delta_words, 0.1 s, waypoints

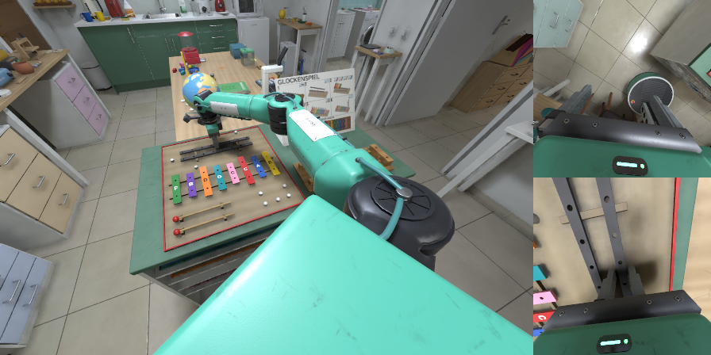R -242 550 709, 0 100 0, -36 0 93, 24. L -588 259 -134, 0 100 0, 69 0 72, 110. Base. Head -46 48. Camera 577, 0 75 67, 100 0 0

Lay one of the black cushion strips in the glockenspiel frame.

R right 0 tipaway 0 close 24 L right 0 tipaway 0 E503500
